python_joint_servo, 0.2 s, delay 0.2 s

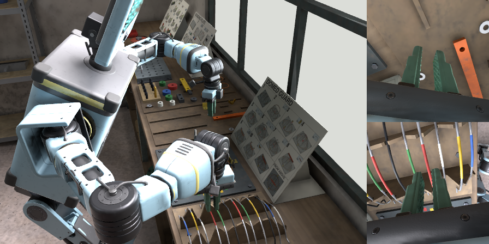R joints 121 57 -94 115 91 -88 -50, 460 -269 124, 1 0 -100, -95 -31 -1, 13. L joints 113 68 -93 112 87 -84 24, 454 355 72, 0 -2 -100, 34 94 -2, 18. Torso joints 403. Base. Camera 464 -1029 868, -8 85 -52, 100 8 -4
right.servo_j([2.113, 0.993, -1.643, 2.007, 1.594, -1.538, -0.869])
right.gripper.move(0.013)
left.servo_j([1.965, 1.191, -1.623, 1.959, 1.510, -1.459, 0.424])
left.gripper.move(0.018)
torso.move(0.403)
base.move(0.000, 0.000, 0.000)

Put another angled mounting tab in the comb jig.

right.servo_j([2.113, 0.992, -1.643, 2.007, 1.594, -1.539, -0.869])
left.servo_j([1.941, 1.335, -1.598, 1.940, 1.512, -1.460, 0.564])
